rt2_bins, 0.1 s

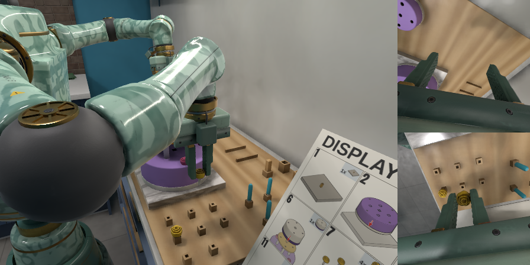R 397 -296 150, 1 0 -100, 100 9 1, 22. L 451 194 193, 5 -18 -98, 94 34 -1, 80. Base. Camera 256 -721 431, 29 87 -40, 95 -32 -1

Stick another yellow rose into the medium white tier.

0 130 139 143 128 128 128 254 128 128 128 128 128 128 69 128 128 128
